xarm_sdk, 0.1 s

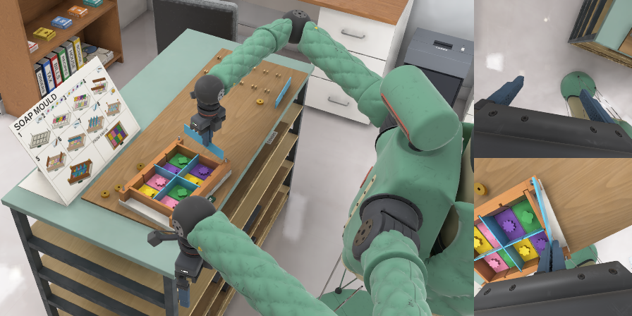R 662 -75 128, 3 -2 -100, -41 -91 1, 2. L 467 510 263, 0 0 -100, 0 -100 0, 110. Base. Camera 202 1159 1289, 20 -70 -68, -95 -32 5
right.set_servo_cartesian([662.0, -75.1, 127.7, 179.7, -2.1, -24.0])
right.set_gripper_position(16)
left.set_servo_cartesian([467.0, 509.5, 262.8, 180.0, 0.2, 0.0])
left.set_gripper_position(850)
base.move(0.0, 0.0, 0.0)

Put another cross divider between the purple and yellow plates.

right.set_servo_cartesian([680.2, -22.8, 127.2, 180.1, -2.2, -15.8])
right.set_gripper_position(0)
left.set_servo_cartesian([467.0, 509.9, 262.6, 180.0, 0.1, 0.0])
